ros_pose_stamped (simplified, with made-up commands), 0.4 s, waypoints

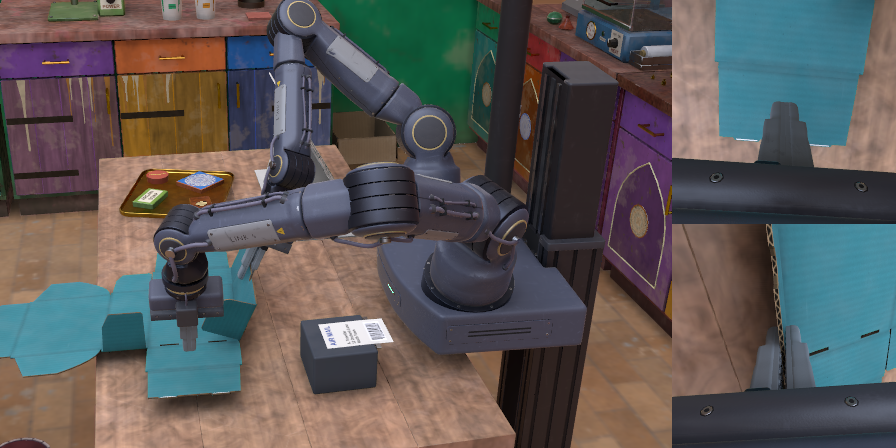R 439 -64 64, 41 8 -91, 91 -4 41, 3. L 548 235 108, 0 -22 -98, -100 0 0, 0. Base. Camera 525 1492 923, -15 -89 -44, -99 15 2
right_pose: {position: {x: 0.4392, y: -0.0635, z: 0.0638}, orientation: {x: 0.698, y: 0.683, z: 0.181, w: 0.117}}
right_gripper: {position: 0.0027}
left_pose: {position: {x: 0.5482, y: 0.2347, z: 0.1082}, orientation: {x: 0.703, y: -0.703, z: 0.077, w: 0.077}}
left_gripper: {position: 0.0000}
base: {forward: 0.0000, left: 0.0000, turn_left: 0.000}

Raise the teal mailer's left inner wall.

right_pose: {position: {x: 0.4390, y: -0.0629, z: 0.0634}, orientation: {x: 0.699, y: 0.682, z: 0.182, w: 0.112}}
right_gripper: {position: 0.0005}
left_pose: {position: {x: 0.5037, y: 0.2990, z: 0.0540}, orientation: {x: 0.703, y: -0.703, z: 0.075, w: 0.079}}
base: {forward: -0.0001, left: 0.0001, turn_left: 0.000}
